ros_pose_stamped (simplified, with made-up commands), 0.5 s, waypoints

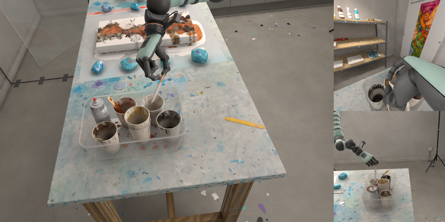R 671 4 1111, 8 53 -84, 100 -5 6, 5, tips 16 31 109, 22 58 110, 5 44 64, -12 42 57, -28 40 52. Base. Camera 1082 447 1637, -46 -48 -75, -67 74 -6
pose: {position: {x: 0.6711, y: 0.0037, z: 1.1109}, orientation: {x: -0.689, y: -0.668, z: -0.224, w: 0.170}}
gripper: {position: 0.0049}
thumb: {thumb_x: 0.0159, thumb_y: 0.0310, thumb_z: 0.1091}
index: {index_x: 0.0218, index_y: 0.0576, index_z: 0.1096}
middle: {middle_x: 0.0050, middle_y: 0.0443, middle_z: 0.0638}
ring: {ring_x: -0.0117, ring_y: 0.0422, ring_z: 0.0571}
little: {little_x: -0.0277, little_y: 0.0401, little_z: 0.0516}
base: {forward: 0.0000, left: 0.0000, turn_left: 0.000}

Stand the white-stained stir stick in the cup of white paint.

pose: {position: {x: 0.6770, y: 0.0004, z: 1.0272}, orientation: {x: -0.689, y: -0.668, z: -0.224, w: 0.170}}
gripper: {position: 0.0000}
thumb: {thumb_x: 0.0169, thumb_y: 0.0385, thumb_z: 0.1055}
index: {index_x: 0.0213, index_y: 0.0510, index_z: 0.1055}
middle: {middle_x: 0.0050, middle_y: 0.0453, middle_z: 0.0628}
ring: {ring_x: -0.0116, ring_y: 0.0426, ring_z: 0.0563}
little: {little_x: -0.0277, little_y: 0.0401, little_z: 0.0519}
